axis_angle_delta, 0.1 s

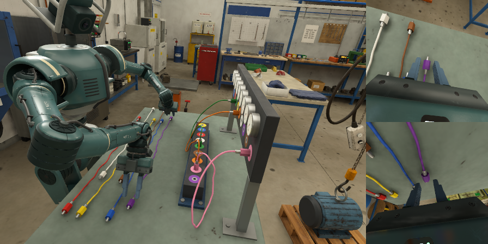R 358 -265 45, 3 -50 -86, 100 4 1, 32. L 332 434 44, 1 65 -76, 100 1 2, 32. Base. Camera 578 -759 562, -12 90 -42, 98 17 7

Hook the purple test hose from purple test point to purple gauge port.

right position: -0.1 -0.1 -1.1; rotation: -0.15 0.19 -0.97 2.1
left position: 0.2 -0.2 -1.0
base: 0.0 0.0 0.0
